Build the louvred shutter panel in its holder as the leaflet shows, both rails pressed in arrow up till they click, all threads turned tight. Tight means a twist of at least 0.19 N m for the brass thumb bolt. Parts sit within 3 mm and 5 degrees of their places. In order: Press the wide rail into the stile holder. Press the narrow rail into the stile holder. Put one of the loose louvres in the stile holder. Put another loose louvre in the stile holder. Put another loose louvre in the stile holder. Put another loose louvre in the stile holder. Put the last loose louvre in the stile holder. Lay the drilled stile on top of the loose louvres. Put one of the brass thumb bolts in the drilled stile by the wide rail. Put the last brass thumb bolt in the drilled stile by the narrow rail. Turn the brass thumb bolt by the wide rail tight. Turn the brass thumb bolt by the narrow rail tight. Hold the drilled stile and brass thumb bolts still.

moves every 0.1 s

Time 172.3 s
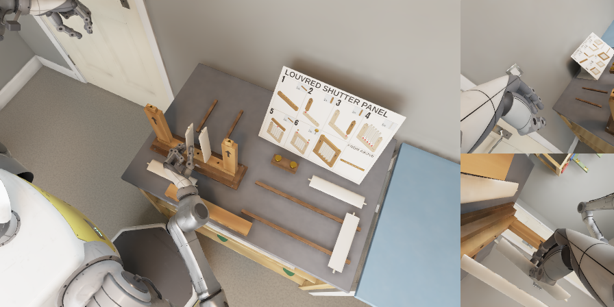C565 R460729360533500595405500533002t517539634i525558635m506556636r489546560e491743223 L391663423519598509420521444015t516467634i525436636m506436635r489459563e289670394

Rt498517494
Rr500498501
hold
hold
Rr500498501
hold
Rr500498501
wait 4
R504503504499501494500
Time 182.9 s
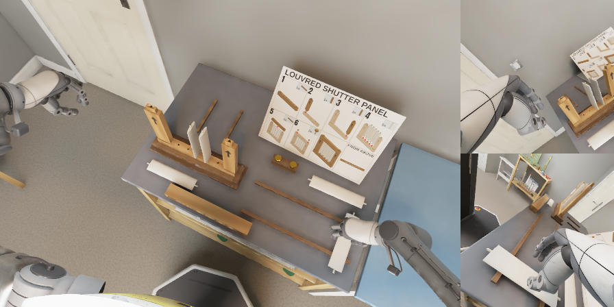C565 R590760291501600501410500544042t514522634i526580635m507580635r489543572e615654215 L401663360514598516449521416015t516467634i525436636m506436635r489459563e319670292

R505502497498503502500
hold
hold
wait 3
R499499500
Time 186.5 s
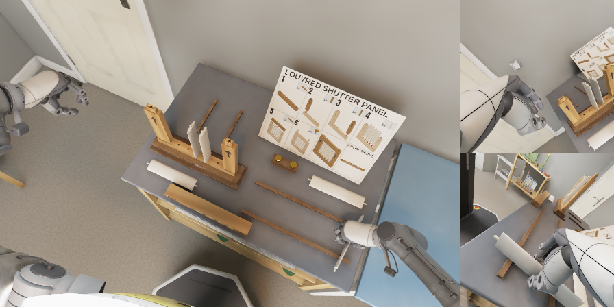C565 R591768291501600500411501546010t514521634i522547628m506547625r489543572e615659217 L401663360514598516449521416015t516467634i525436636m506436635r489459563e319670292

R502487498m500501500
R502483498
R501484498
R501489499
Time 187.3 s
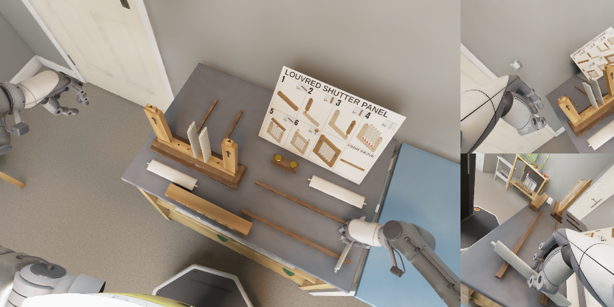C565 R592761290501600500411501546010t514521634i522547628m506548625r489543572e615655215 L401663360514598516449521416015t516467634i525436636m506436635r489459563e319670292

Rt502512500i503513508m501511510
Rt502512500i503509506m501507507
Rt501509500i501500502m500498502
Rt501507500i500495500m500496500
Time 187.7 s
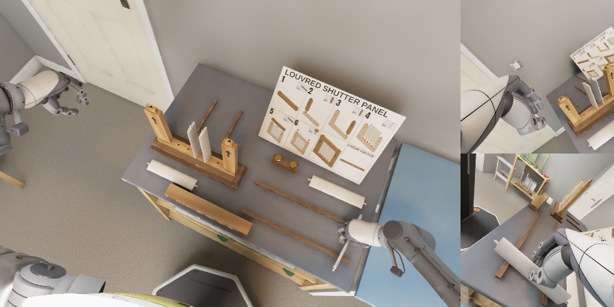C565 R592761290501600500411501546008t516535634i526560636m507558635r489543572e615655215 L401663360514598516449521416015t516467634i525436636m506436635r489459563e319670292

R500498499t501506500i500495500
R499497499t500505499i499497499
R498495500t501511496i499495497m500496497r500500498
R493492501t502517494i498494497m499493496r500500497
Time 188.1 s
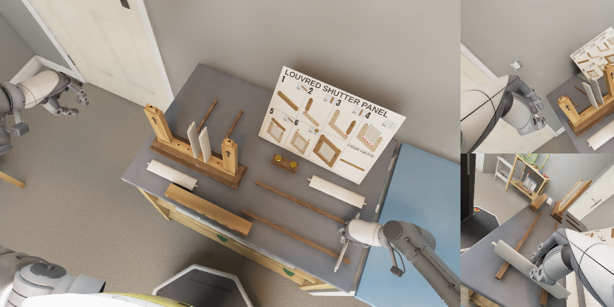C565 R591760290500600500411500546004t516537635i526557636m507556635r489543571e615654215 L401663360514598516449521416015t516467634i525436636m506436635r489459563e319670292

R486488502499499499500t502518494i498493497m499492496r500500497
R473485505496497498500t502518494i498492497r500500497e500495510
R461484508493495497500t501517494r500500497e500497519
R450484510490493495500t501517494r500500497e500503528
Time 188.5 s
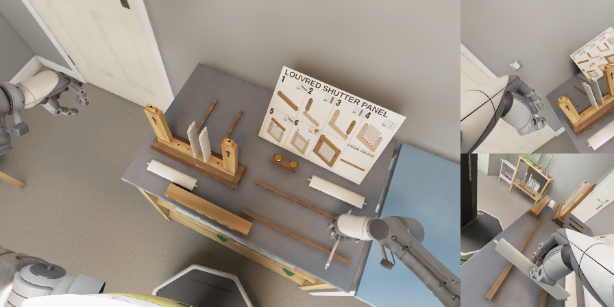C565 R583755292503600496410504543003t517538634i525558635m506556635r489543568e615652218 L401663359514598516449521416015t516467634i525436636m506436635r489459563e319670292

R442485511489492494500t501517494r500501497e500512534
R438486512491491494500t501517494r500501497e498517542
R437488512492491494500t501517494r500501497e494517552
R437489512493491494500t501517494r500501497
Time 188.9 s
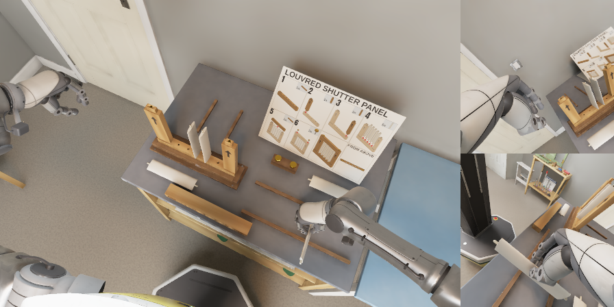C565 R558749297513597482406518529002t517538634i526558635m506556635r489544564e614658236 L401663360514598516449521416015t516467634i525436636m506436635r489459563e319670292

R437491513495491493500t501517494
R437491513498491493500t501517494r500501498
R437491512500491493500t501517494r500501499
R437491512502491492500t501517494r500501499e465513565
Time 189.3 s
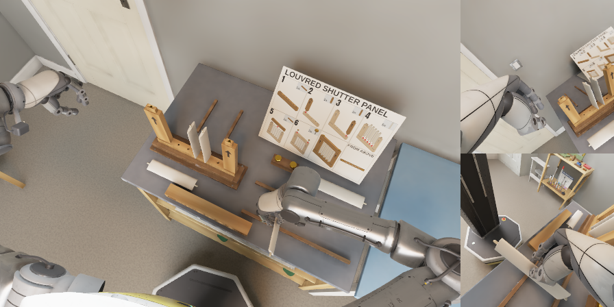C565 R528744304529593479406532513002t517538634i526558635m506556635r489546560e605666263 L401663360514598516449521416015t516467634i525436636m506436635r489459563e319670292

R438491513505492492500t501517494e459510563
R438491513508493493500t500517494e453509559
R439491514510493493500t500517494e451506554
R441491515513494494500t500517494
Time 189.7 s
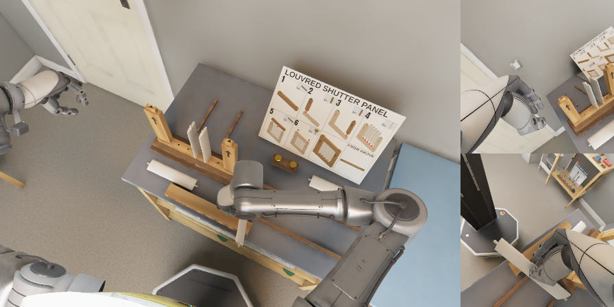C565 R501741311542590492410543506002t517538634i526558635m506556635r489546560e585669290 L400663360514598516449521416015t516467634i525436636m506436635r489459563e319670292

R442491515516495495500t500517494
R444491517519496496500t500517494
R446491518522496497500t500517494
R449491519525497498500t500517494
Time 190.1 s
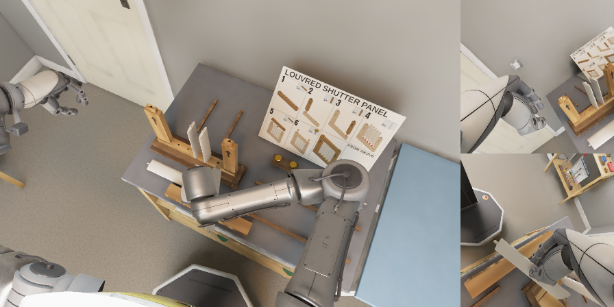C565 R476737320549585519413547513002t517538634i526558635m506556635r489546560e560671307 L400663360514598516449521416015t516467634i525436636m506436635r489459563e319670292

R453491521527498500500t500517494
R459491523529498501500t500517494
R464492525531497502500t500517494
R470493526533497502500t500517494
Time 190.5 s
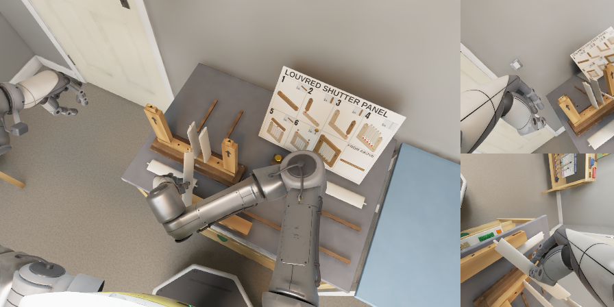C565 R456733332548570553412538529002t517538634i526558635m506556635r489546560e540675313 L400663360514598516449521416015t516467634i525436636m506436635r489459563e319670292

R477493527533497503500t500517494e472509503
R485495529533495503500t500517494e483508501
R492496532534494503500t499517494e490508500
R500499534534494503500t499517494e496508499
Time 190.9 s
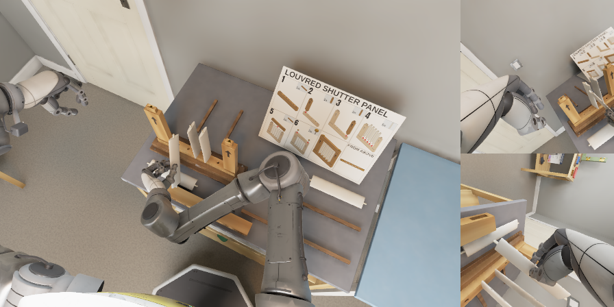C565 R448729346541538583409517538002t517538634i526558635m506556635r489546560e531678314 L400663360514598516449521416015t516467634i525436636m506436635r489459563e319670292

R505501535533493502500t499517494
R508504532527494500500t499517494
R509507528520495500500t499517494
R508506521511497500500t499517494
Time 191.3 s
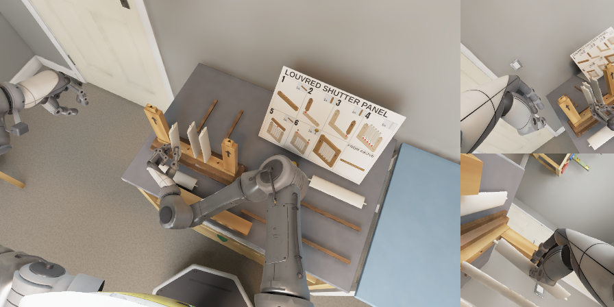C565 R449729360533503594406500533002t517538634i526558635m506556635r489546560e530682313 L400663360514598516449521416015t516467634i525436636m506436635r489459563e319670292

R506505514t499517494e502499500
R504502508t499517494
Rt499517494
Rt499517494
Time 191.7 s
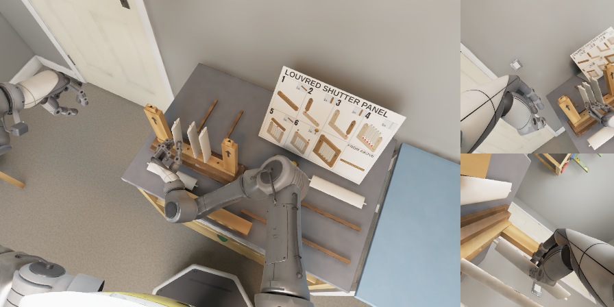C565 R450730365532500595405500532002t517538634i526558635m506556635r489546560e530682313 L400663360514598516449521416015t516467634i525436636m506436635r489459563e319670292

Rt499517494
Rt499517494
Rt499517494
R501499498500500499500t499517494
R502499498t498517494
R502499499500500500500t498517494
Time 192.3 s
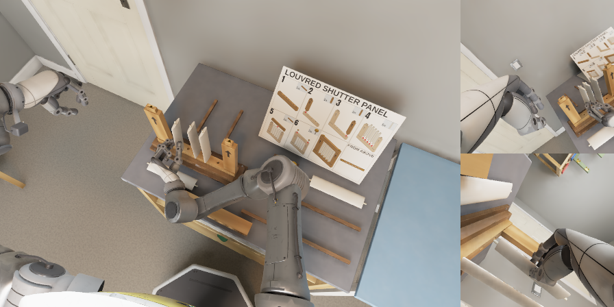C565 R450730365532500595405501532002t517538634i526558635m506556635r489546560e531682313 L400663360514598516449521416015t516467634i525436636m506436635r489459563e319670292

R501499499t498517494
Rt498517494
Rt498517494
Rr500498501
hold
hold
Rr500498501
hold
Rr500498501
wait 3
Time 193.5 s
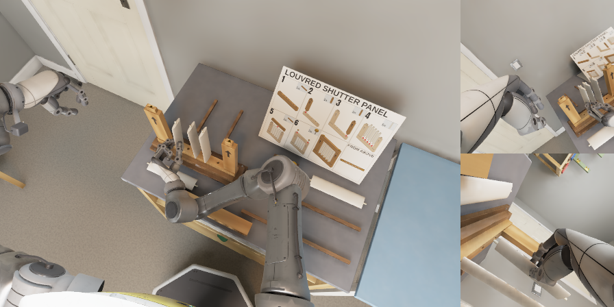C565 R450730365532500595405501532002t517538634i526558635m506556635r489542562e531682313 L400663360514598516449521416015t516467634i525436636m506436635r489459563e319670292

hold
R506501505501501496500
R510504510501501492500
R509505510500500494500
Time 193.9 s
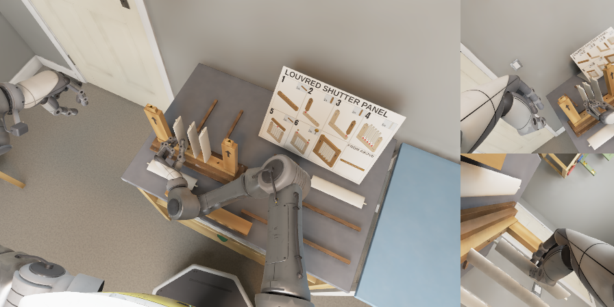C565 R453731368533497594406507533002t517538634i526558635m506556635r489542562e531681313 L400663360514598516449521416015t516467634i525436636m506436635r489459563e319670292

R506504508500500498500
R503501504
R501500500
hold
hold
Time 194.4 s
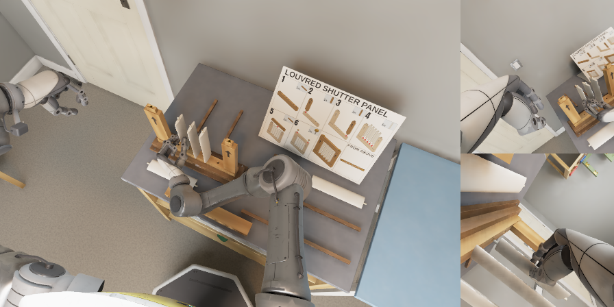C565 R454733370533497594406508533002t517538634i526558635m506556635r489542562e532681313 L400663360514598516449521416015t516467634i525436636m506436635r489459563e319670292

R501499499
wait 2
R501500499
R501502499
R500503499
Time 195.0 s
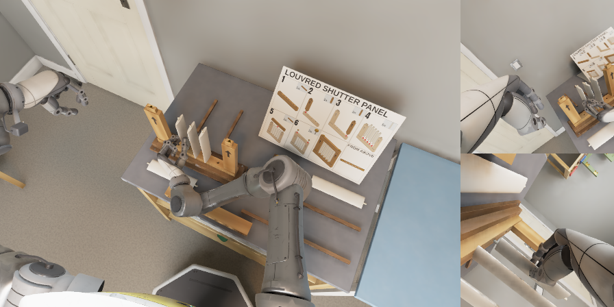C565 R454733370533497594406508533002t517538634i526558635m506556635r489542562e532682313 L400663360514598516449521416015t516467634i525436636m506436635r489459563e319670292

R500503499e501508498
R501504499e502511497
R501505499e503512496
R501504498e502509497
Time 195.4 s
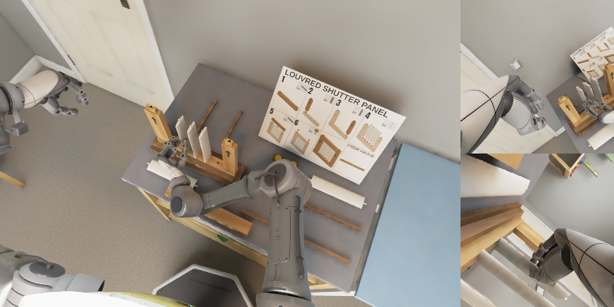C565 R454735370533497594406508533002t517538634i526557635m506556635r489542562e533686312 L400663360514598516449521416015t516467634i525436636m506436635r489459563e319670292

R501502498
hold
R500500499
hold
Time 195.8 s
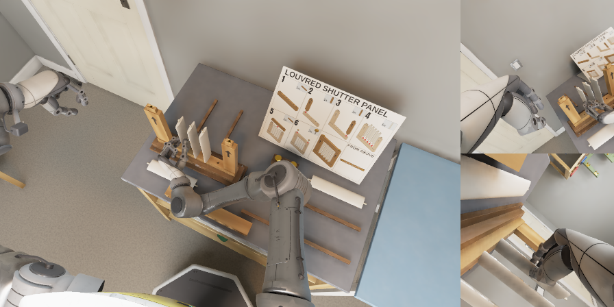C565 R454736370533496594406508533002t517538634i526557635m506556635r489542562e533687312 L400663360514598516449521416015t516467634i525436636m506436635r489459563e319670292

hold
Rt499495500i500504501m500504500r500499501
Rt499494499i499504500
Rr500499501
Rt499495499i500504500m500504500
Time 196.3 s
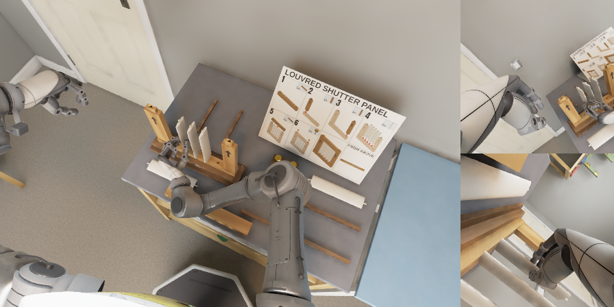C565 R454737370533497594406508533011t516533633i525561635m506560635r489541563e533687312 L400663360514598516449521416015t516467634i525436636m506436635r489459563e319670292

Rt500499500
Rt500500501
Rt500502501
hold
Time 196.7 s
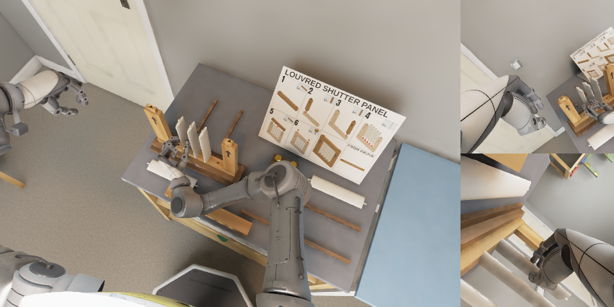C565 R454736370533497594406508533015t516532634i525564636m506562635r489541563e533687312 L400663360514598516449521416015t516467634i525436636m506436635r489459563e319670292

hold
R498499492i500504499m500505500r500501506 L503502502497502500500i501497500m501496500r501499506
R494499484t500497500i500507500m500509500 L506508506493504500500t500503500i501493500m501493500
R491499478t499494500i500510500m500511500 L511520510491505500500t499506500i500490500m500490500r500499505
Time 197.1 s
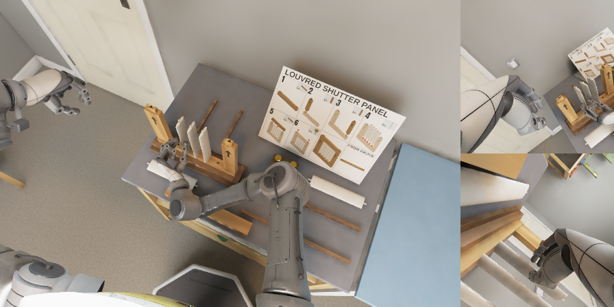C565 R453736368533497594406508533016t516533634i525565635m506565635r489541567e532688311 L401664361515598512447518417017t516467634i525434636m507434635r490459567e319668293

R492499474t498491500i500511500m500511500r500502503e492507499 L515532512490505500500t499509500i500489500m500489500r500498503
R503501474500501501500t499491500i500509500m500509500e500506498 L518543511491504500500t499508500i500491500m500491500
R516503475499502503500r500501502e512509495 L521551508492503500500
R529505473498506508500e521515491 L523555505494501501500
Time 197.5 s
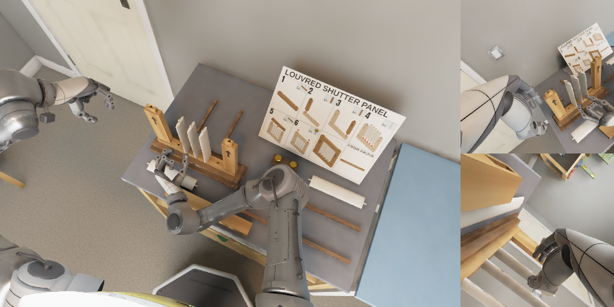C565 R453737356534499594406506534040t514523634i525579635m506579635r489543571e533691310 L409683366515599495441504419040t514477634i526421636m507421635r490457571e324674300

R539508471497510512500e527522486 L525556502496500502500
R546509472496512515500e533525482 L525556498498499502500t500501500
R550510474495513517500e537524478 L524556495499497502500
R552510476495514518500e540522475 L524556493500497502500
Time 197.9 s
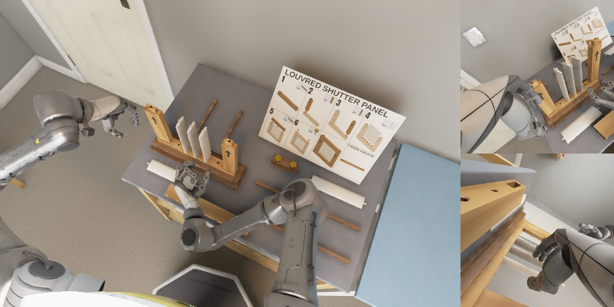C565 R470741345545511588412492546042t514522634i525579635m506580635r489543572e548701303 L417705366512599490442499418041t514478634i526420636m507420635r490456571e329689303

R554510479495515519500e545528464 L525555491501497502500
R555509483495515519500e548525460 L525555489502496503500
R556508485495514518500e546514463 L525555487503495503500
R557508487494514518500e544504465 L524555485504495503500
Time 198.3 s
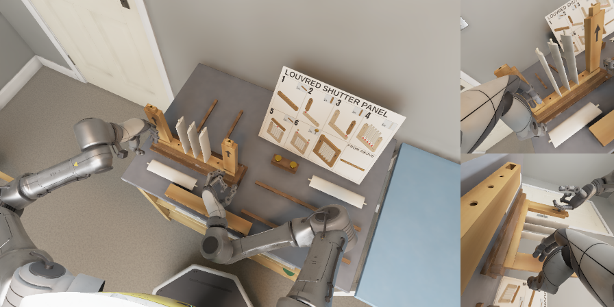C565 R497747336557536574431472567042t514522634i525579635m506580635r489543572e568709287 L429733362508599492448497415042t514478634i526420636m507420635r490456571e337707302

R557507490494515519500e543498465 L523554485505496503500
R557505492494515519500e542492464 L522551484506496503500
R557504494494515518500e541487463 L519546485506495503500
R558504496493515519500e540482462 L515537488506496503500
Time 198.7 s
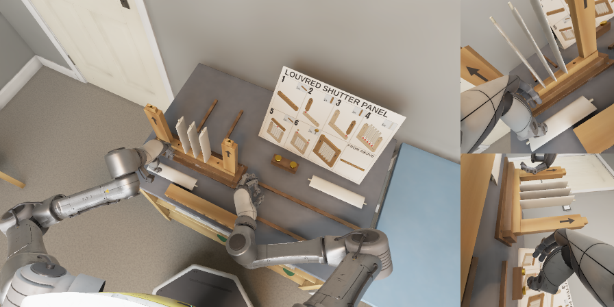C565 R522751332557560556457464583042t514522634i525579635m506580635r489543572e587706271 L438755357504600499454501411042t514478634i526420636m507420635r490456571e347725295

R558504498493515519500e537478462 L510528491505497502500
R557503500493515519500e534473463 L505516495
R557502501493515519500e530470465 L501507498
R558502503494515519500e527467466 L499502499
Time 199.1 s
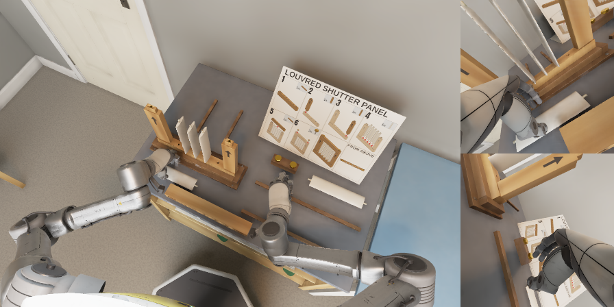C565 R547754331547581536489466593042t514522634i525579635m506580635r489543572e603694254 L440763355502600504456504410042t514478634i526420636m507420635r490456571e350731291

R558502505493516519500e522468469
R558502506493516519500e518467473
R557503507493516520500e514469477
R556504509493516520500e510473482
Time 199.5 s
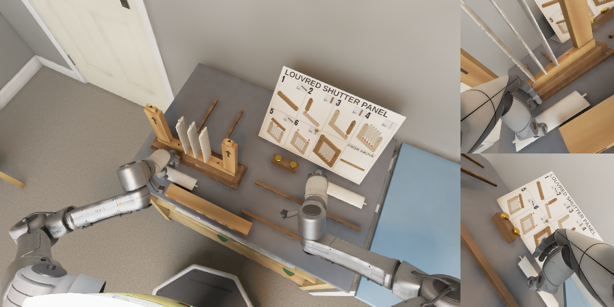C565 R572756333526595517521478595042t514522634i525579635m506580635r489543572e611680242 L440763355502600504456504410042t514478634i526420636m507420635r490456571e350731290

R554505509493516519500e506478489
R545507508494514516500
R534508506496510512500
R521510502498506506500
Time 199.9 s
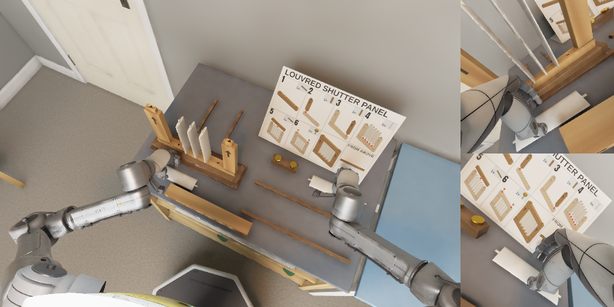C565 R591760336504600504543495590042t514522634i525579635m506580635r489543572e613673238 L440763355502600504456504410042t514478634i526420636m507420635r490456571e350731290

R511509500
R503505499
hold
R499499499
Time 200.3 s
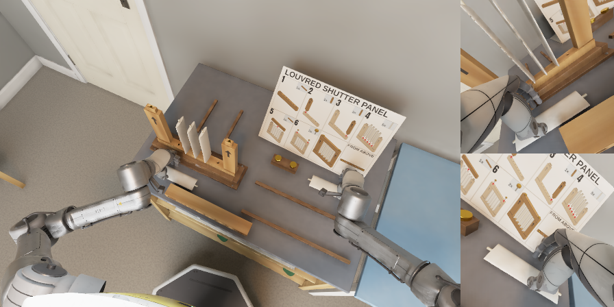C565 R594763336502600504545496589042t514522634i525579635m506580635r489543572e613674238 L440763355502600504456504410042t514478634i526420636m507420635r490456571e350731290

hold
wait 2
R498499500 L499499500
R497499500 L498500500
hold
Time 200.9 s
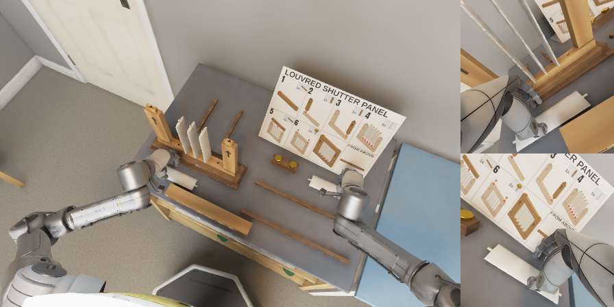C565 R593763336503600504545496589042t514522634i525579635m506580635r489543572e613675238 L440763355502600504456504410042t514478634i526420636m507420635r490456571e350731290

hold
L499499499
hold
L500500501497500502500
L501503503490500505500
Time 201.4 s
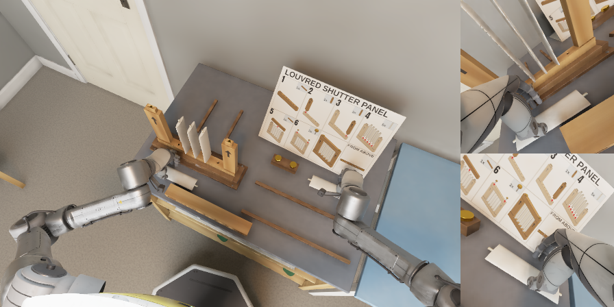C565 R593763336503600504545495589042t514522634i525579635m506580635r489543572e613675238 L440764355500600500456500410042t514478634i526420636m507420635r490456571e350730291

L502505504485500507500
L502505504484500508500
L501506503488500506500
L500507501
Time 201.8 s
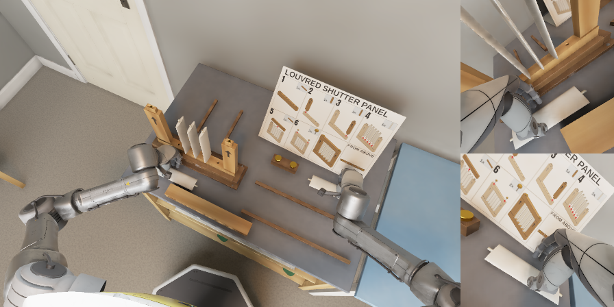C565 R593763337503600504545496589042t514522634i525579635m506580635r489543572e613675238 L441767356490598480457478412041t514478634i526420636m507421635r490456571e356727302

L499507499499500501500
R499498499 L499506499
L499504499m500497501
L498503497
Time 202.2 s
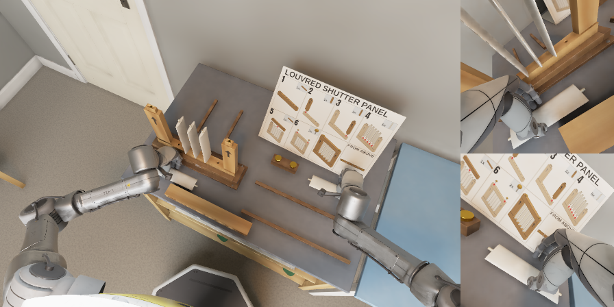C565 R593763336503600504545495589042t514522634i525579635m506580635r489543572e613675238 L440768355490598481457478412041t514478634i526420636m507422635r490456571e357727302

L497502495
L496501494m500496500
L496500493
L496500493m500499500
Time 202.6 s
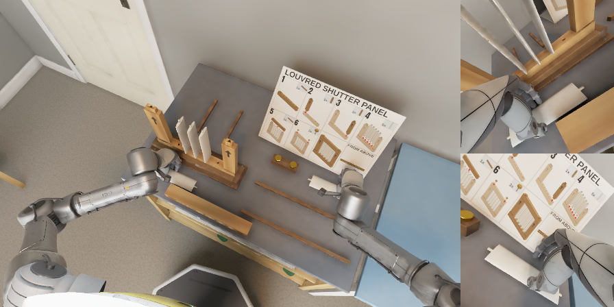C565 R593763337503600504545496589042t514522634i525579635m506580635r489543572e613675238 L439769354490598480457478412043t514478634i526420636m507419635r490456571e355728300

L497498495m500501500
L499494498m500502500
L500492500506500497500
L499492500517500491500
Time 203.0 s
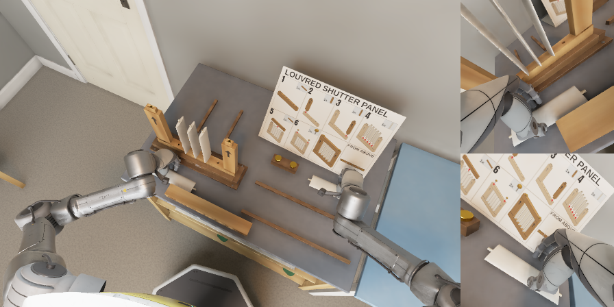C565 R593763337502600504545496589042t514522634i525579635m506580635r489543572e613675238 L439767353493599487456486411042t514478634i526420636m507420635r490456571e354728299

L499494498520500490500
L499496496513500493500
L499499498506500497500
hold
